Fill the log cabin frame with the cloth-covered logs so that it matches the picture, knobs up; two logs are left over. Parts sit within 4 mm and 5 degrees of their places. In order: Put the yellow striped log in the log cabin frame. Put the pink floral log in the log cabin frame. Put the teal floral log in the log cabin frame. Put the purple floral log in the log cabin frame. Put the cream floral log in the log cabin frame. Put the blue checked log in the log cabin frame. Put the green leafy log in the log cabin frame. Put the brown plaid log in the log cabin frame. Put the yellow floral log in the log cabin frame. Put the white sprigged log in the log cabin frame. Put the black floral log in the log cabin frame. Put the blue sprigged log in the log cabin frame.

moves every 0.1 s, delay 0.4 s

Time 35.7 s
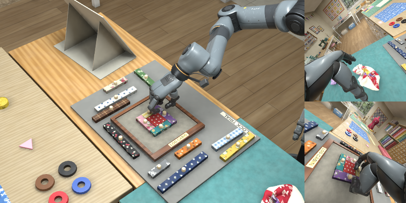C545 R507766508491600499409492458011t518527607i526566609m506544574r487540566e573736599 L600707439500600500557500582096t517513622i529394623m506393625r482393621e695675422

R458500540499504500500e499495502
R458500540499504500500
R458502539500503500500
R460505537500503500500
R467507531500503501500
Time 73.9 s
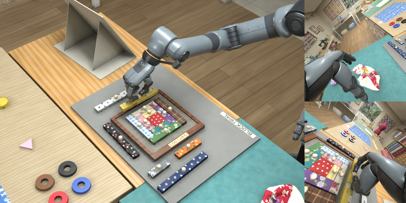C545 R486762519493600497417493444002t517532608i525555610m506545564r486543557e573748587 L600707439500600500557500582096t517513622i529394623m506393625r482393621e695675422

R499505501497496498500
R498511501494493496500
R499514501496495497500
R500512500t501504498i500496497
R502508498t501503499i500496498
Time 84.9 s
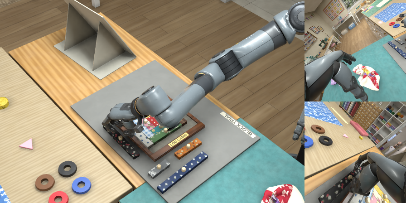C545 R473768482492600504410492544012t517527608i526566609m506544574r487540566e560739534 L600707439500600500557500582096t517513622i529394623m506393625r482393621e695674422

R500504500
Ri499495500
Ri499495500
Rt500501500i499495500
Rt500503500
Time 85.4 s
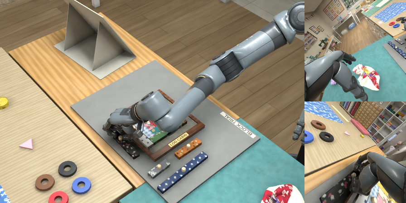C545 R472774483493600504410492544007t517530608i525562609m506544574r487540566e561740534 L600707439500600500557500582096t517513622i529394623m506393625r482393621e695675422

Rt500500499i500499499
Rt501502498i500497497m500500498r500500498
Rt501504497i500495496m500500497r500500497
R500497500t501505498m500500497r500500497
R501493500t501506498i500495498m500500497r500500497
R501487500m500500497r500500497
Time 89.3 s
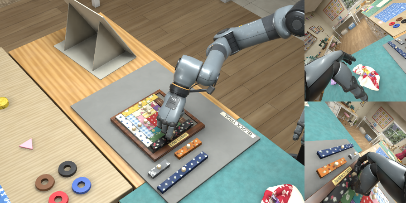C545 R514768482491600498452494412001t517532607i525555609m506545563r486543556e569748579 L600707439500600500557500582096t517513622i529394623m506393625r482393621e695674422

R498503499497500498500t501505499i499496498
R498502499496500497500t501502499i500499499
R500503500497500497500t500499500i500501500
Rt500499500
Rt500498500i500502500
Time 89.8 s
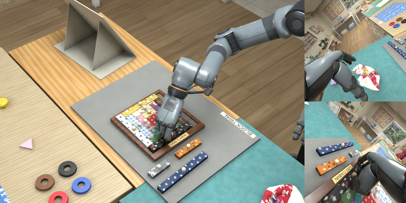C545 R513770482492600497452493412001t517532607i525555609m506545563r486543556e570749579 L600707439500600500557500582096t517513622i529394623m506393625r482393621e695675422

R499500500t500497500i500502500
Rt501494500i501507500m500500502r500499502
Rt501493501i501508500m500499505r500498505
Rt501494501m500498507r500497506
R500499500m500499507r500498507
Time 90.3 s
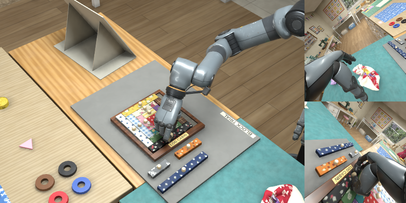C545 R513771482495600493452492413004t517530607i525557609m506545563r486543556e571750580 L600707439500600500557500582096t517513622i529394623m506393625r482393621e695675422

R500494500m500500506r500499505
R501487499r500500504
R503483493499502500500t500503500
R505485485499503500500t500505500m500500501
R508491474500505499500
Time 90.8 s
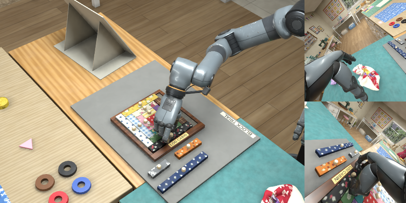C545 R513771482495600494452492413015t518523608i526566609m506543571r487540564e570750579 L600707439500600500557500582096t517513622i529394623m506393625r482393621e695675422

R510497463501508499500
R512502454501510500500
R514505451500511500500
R513506457500510500500
R510507467500507500500
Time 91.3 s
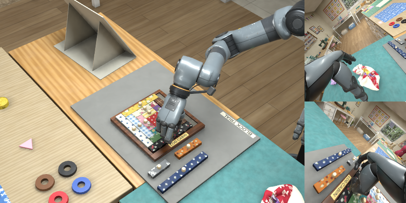C545 R515764474496600493446492416012t518527608i526566609m506543574r487540567e567749574 L600707439500600500557500582096t517513622i529394623m506393625r482393621e695674422

R506505480499504500500
R503503490499503500500
hold
R501500499
hold
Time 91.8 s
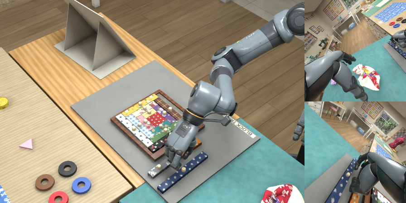C545 R522767451496600495433493426011t518527608i526566609m506543575r487540567e565751554 L600707439500600500557500582096t517513622i529394623m506393625r482393621e695674422

hold
hold
R500505500501499501500
R500511500
R500513500
R500511500i500497500
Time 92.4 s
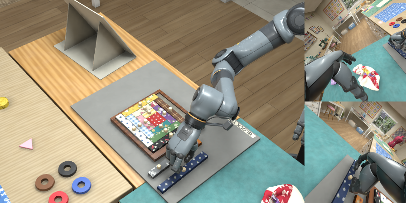C545 R522768450496600494432493427011t518527608i526566609m506543575r487540567e566751552 L600707439500600500557500582096t517513622i529394623m506393625r482393621e695675422

R500508501t500503499i500495500
R500505500
Rt500503500i500495500
Rt500503500i500495500
Ri500495500
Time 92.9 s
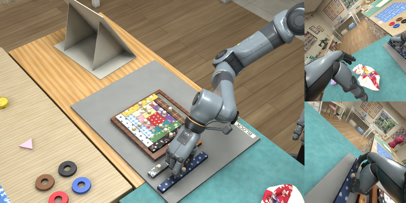C545 R522772450495600495432493427011t518527608i526565609m506543575r487540567e567752552 L600707439500600500557500582096t517513622i529394623m506393625r482393621e695675422

Rt500503500i500495500
Rt500499499i500499499
Rt500502499i500497498m500500499r500500499
Rt501505498i500496497m500500497r500500497
R501496501t501505498
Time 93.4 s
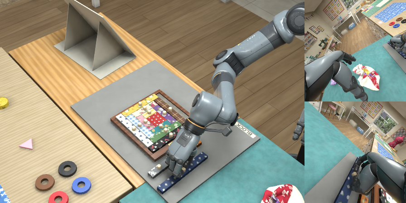C545 R522774450495600495432493427003t518531608i525557609m506543575r487540567e567753552 L600707439500600500557500582096t517513622i529394623m506393625r482393621e695675422

R501492501t501507498i500494498m500500497r500500497
R500487500i500494497m500500497r500500497
R500484501m500500497r500500497
R500482507500496500500m500500497r500500497
R500482514500491500500m500500497r500500497
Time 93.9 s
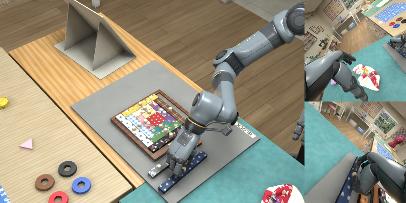C545 R522773450495600495432493427001t518532607i525556608m506544572r487540564e567753552 L600707439500600500557500582096t517513622i529394623m506393625r482393621e695675422

R498486526500484500500
R498490536500477499500m500500497r500501498
R498495544500472499500
R498498549500468500500
R498499551500467499500m500501498r500501499
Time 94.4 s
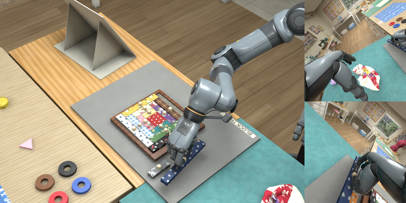C545 R522764454495600494440492421001t517532607i525556609m506544567r487540559e565750555 L600707439500600500557500582096t517513622i529394623m506393625r482393621e695675422

R498499551500467499500
R498499552501466499500
R499499552501466499500
R499499551500466499500
R499499550500467499500
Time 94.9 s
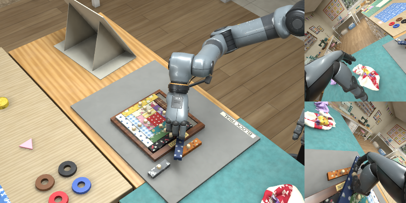C545 R521762480498600493491493401001t517532607i525556609m506544564r487542557e565744577 L600707439500600500557500582096t517513622i529394623m506393625r482393621e695675422

R499500542501473499500
R499501532501480499500
R499502520501487499500
R499502511501493499500e498492503
R500501505501497500500
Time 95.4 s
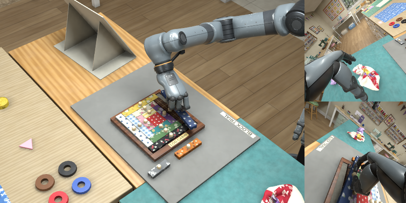C545 R520762505502600494546494411001t517532607i525556609m506545563r487542557e566739586 L600707439500600500557500582096t517513622i529394623m506393625r482393621e695675422

R500500502501499500500
hold
hold
hold
hold
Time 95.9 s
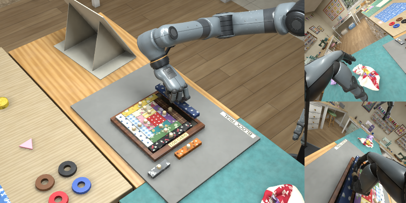C545 R519763515504600496564494423001t517532607i525556609m506545563r487542557e565735587 L600707439500600500557500582096t517513622i529394623m506393625r482393621e695674422

hold
R499506502495500504500
R498512503492499508500
R499514502494499506500
R499512500498500502500
R498509498
R497504497
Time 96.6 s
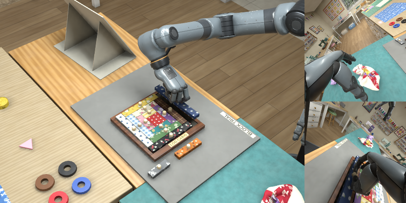C545 R519764515502600493565494424001t517532607i525556609m506545563r487542557e566736588 L600707439500600500557500582096t517513622i529394623m506393625r482393621e695674422

R498502497502500501500
R500502498503500503500
R502501498
R503500497
R502502498500500498500
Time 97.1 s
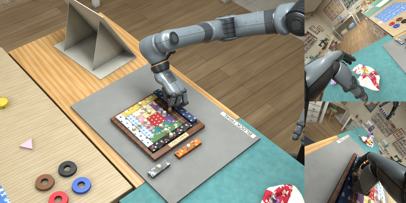C545 R518769515497599488565493424001t517532607i525556609m506545563r487542557e568739589 L600707439500600500557500582096t517513622i529394623m506393625r482393621e695674422

R500503499500500495500t502505498i500496498r500501500
R499504500501500494500t501502499i500498499r500501500
R498503501502500495500t500499500i500501500r500499500
R499501501t500498500i500501500r500499500
Rt500498500i500502500
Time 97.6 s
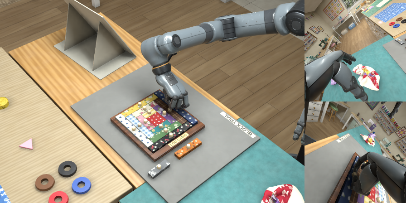C545 R518771514496600491565496424001t517532607i525556609m506545563r487542557e568739589 L600707439500600500557500582096t517513622i529394623m506393625r482393621e695674422

Rt500497500i500502500
Rt500494500i501507500m500500502r500500502
Ri501507500m500500506r500499505
Rt500495501m500498507r500498506
R500499500m500499507r500499506
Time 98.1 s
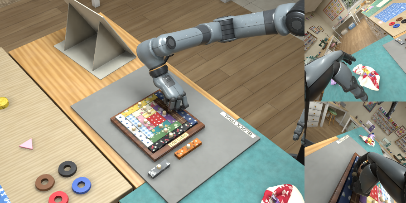C545 R518772514502600493565493424005t517530607i525558609m506545563r487542557e566739586 L600707439500600500557500582096t517513622i529394623m506393625r482393621e695674422

R500494500m500500506r500500505
R500487501
R497483507t500502500
R493481515t500503500m500500501e497489506
R488481526500500499500e496477513
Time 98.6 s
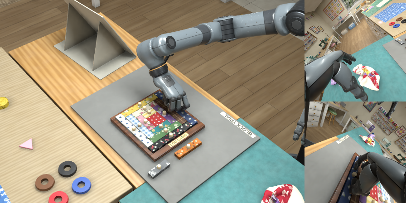C545 R518771514502600493565493424014t517524608i526565609m506543571r487540564e566739586 L600707439500600500557500582096t517513622i529394623m506393625r482393621e695674422

R483479536501500499500e495470515
R478473545501500499500e495461516
R476467548501501499500e495454514
R480466542e495453509
R486471531501500499500e497458504
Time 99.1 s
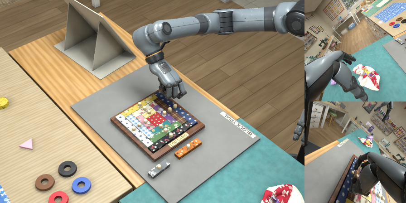C545 R514762523502600493565493424012t517526608i526565609m506544575r487541566e565732590 L600707439500600500557500582096t517513622i529394623m506393625r482393621e695674422

R491483519e497475499
R495494510e499490499
R497500504
hold
hold
